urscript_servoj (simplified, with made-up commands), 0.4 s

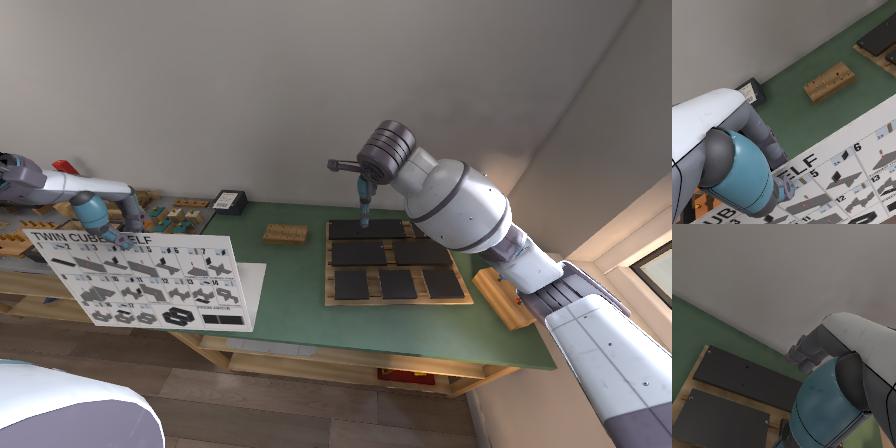R joints 67 24 -54 117 31 -106 62, 639 10 335, 0 0 -100, 100 0 0, 119, tips 21 -14 152, 30 130 154, 6 130 155. L joints -15 62 54 138 76 -103 30, 357 481 408, -19 -3 -98, -98 -10 19, 0, tips 20 -52 152, 27 -69 154, 6 -68 154. Torso joints 552. Base. Camera 132 13 754, 70 12 -71, 17 -99 0
right: servoj([1.1650, 0.4275, -0.9466, 2.0395, 0.5424, -1.8484, 1.0780])
right: rq_move(0)
right: set_thumb([0.021, -0.014, 0.152])
right: set_index([0.030, 0.130, 0.154])
right: set_middle([0.006, 0.130, 0.155])
left: servoj([-0.2567, 1.0785, 0.9345, 2.4169, 1.3189, -1.7933, 0.5168])
left: rq_move(255)
left: set_thumb([0.020, -0.052, 0.152])
left: set_index([0.027, -0.069, 0.154])
left: set_middle([0.006, -0.068, 0.154])
set_torso([0.552])
set_base([0.000, 0.000, 0.0000])

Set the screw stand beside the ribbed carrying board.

right: servoj([1.1653, 0.4265, -0.9478, 2.0393, 0.5414, -1.8495, 1.0785])
left: servoj([-0.2564, 1.0788, 0.9358, 2.4153, 1.3205, -1.7946, 0.5156])
left: set_thumb([0.025, -0.081, 0.138])
left: set_index([0.029, -0.048, 0.145])
left: set_middle([0.006, -0.058, 0.149])
set_base([-0.020, 0.062, 0.0203])
